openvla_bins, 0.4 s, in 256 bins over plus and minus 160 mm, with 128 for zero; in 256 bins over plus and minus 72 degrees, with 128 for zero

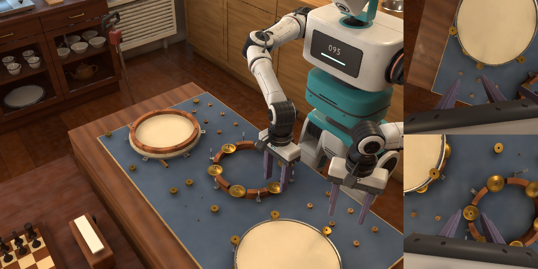R 229 145 1239, 5 78 62, -57 -49 66, 58. L 381 209 1051, 4 78 62, -90 -23 36, 64. Base. Camera 953, -5 -78 -62

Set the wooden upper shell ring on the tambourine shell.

99 82 144 128 129 127 127 128 128 128 128 128 128 127 128 128 128
